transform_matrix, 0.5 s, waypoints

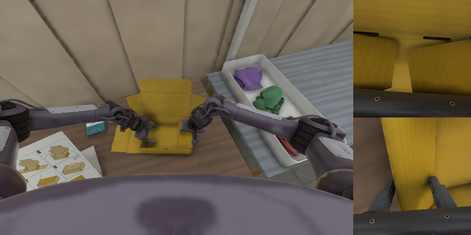R 433 -56 839, 13 22 -97, 1 98 22, 56. L 439 123 800, 3 -47 -88, 100 -1 4, 80. Base. Head 0 60. Camera 114 -3 1538, 50 0 -86, 0 -100 0
right matrix: -0.992 0.007 0.130 0.433 0.036 0.975 0.219 -0.056 -0.125 0.222 -0.967 0.839; gripper: 0.056
left matrix: 0.023 0.999 0.031 0.439 0.882 -0.005 -0.471 0.123 -0.471 0.039 -0.881 0.800; gripper: 0.080
base: 0.000 0.000 0.000
head: 0.001 1.045

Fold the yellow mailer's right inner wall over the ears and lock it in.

right matrix: -0.938 0.013 0.346 0.441 0.020 1.000 0.016 -0.071 -0.346 0.022 -0.938 0.816; gripper: 0.035
left matrix: 0.005 1.000 -0.001 0.434 0.874 -0.005 -0.487 0.126 -0.487 0.001 -0.874 0.782
base: 0.000 0.000 0.001
head: 0.005 1.045
